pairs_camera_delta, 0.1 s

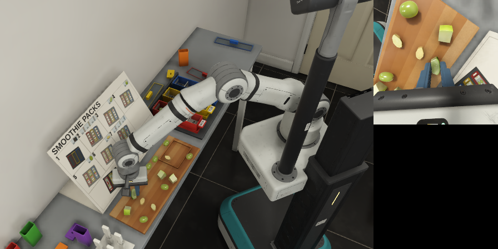R -186 236 1279, 0 66 75, -99 8 -7, 18. Base. Camera 2003, 0 -66 -75

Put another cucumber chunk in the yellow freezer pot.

position x=+1 y=-10 z=-9 rotation rx=+0.0 ry=-0.1 rz=-0.1 grip=-1 | base forward=+0 left=+0 turn_left=+0.0
